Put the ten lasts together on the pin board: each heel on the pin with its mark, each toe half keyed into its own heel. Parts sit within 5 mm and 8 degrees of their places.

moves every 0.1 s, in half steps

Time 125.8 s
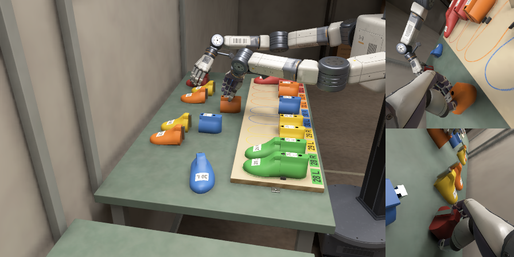C527 R510647672468594513464500407071t515505625i521591626m504591625r487587622l472588609e612601690 L542636590467594505480498402022t515471624i521434625m504434625r487438622l472436609e618590522

R500492500t503544492i499478499m500487498 L498494500t505461482i499522492m501511496r501506498
R500478500498500500500t503543491i499475498m500484498r500499500l500499500e503486506 L498486500500500502500m501511496r501506498
R500452500t503541491m500483498e501474510 L500468500i499523492l500501500
R502424500t502541491 L502448498t503464482i499524491m500512495
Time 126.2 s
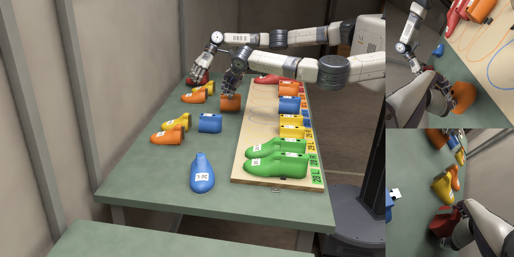C527 R510641672469594512464500407070t516507625i521592625m504592625r488586622l472587609e612598691 L541632590466594505480498402021t517469624i521433625m504434625r488439621l472438609e618589522

R517406494500498502500 L506430499e501460492
R538404488 L512422499e499454490
R562418481500496500500 L526420503e504454478
R585442473500496500500 L548428505
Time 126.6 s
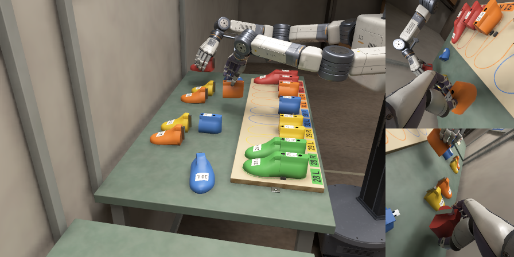C527 R519623670468594512466500406070t516507625i521592625m504592625r488586622l472587609e616593700 L545617590466594505480498402020t517469623i522433625m504434625r488439622l472438609e618580519

R600468466500494500500 L568446505500502500500
R607484463498494500500 L580462505500504500500t501465483
R607494463498494500500 L584478505
R606500465500494498500 L586488505500502498500e522488446
